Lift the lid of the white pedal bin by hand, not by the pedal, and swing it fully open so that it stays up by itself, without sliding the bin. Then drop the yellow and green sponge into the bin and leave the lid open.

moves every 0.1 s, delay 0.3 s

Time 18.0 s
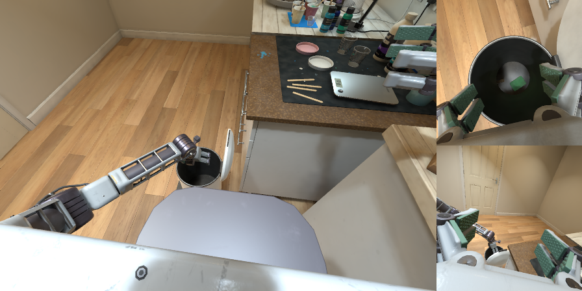C554 R572539327416519551553506585112e644526199 L472696377509593535599494489112e400619285

L495459486
L496464487
L497473490e493496497
L498483494
L499491497
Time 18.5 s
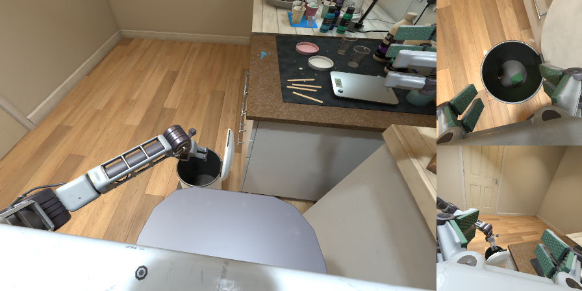C554 R572539327416519551553506585112e644527199 L470675369510593535599494489112e390614282

L499496499
hold
hold
hold
hold
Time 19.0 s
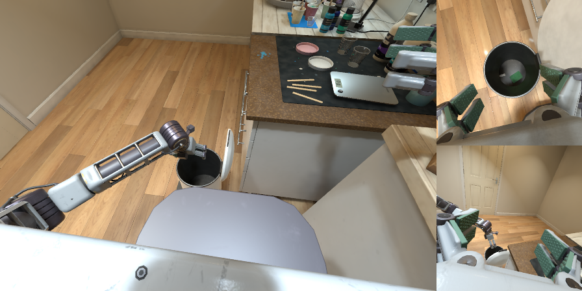C554 R572540327416519551553506585112e644527199 L469671368509593534599494489112e388614281

hold
hold
hold
hold
hold
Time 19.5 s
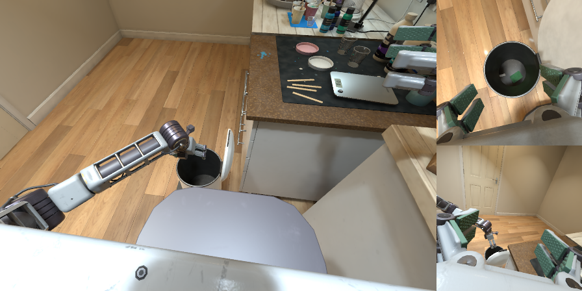C554 R572540327416519551553506585112e644527199 L469671368509593534599494489112e388614281

hold
hold
hold
hold
hold
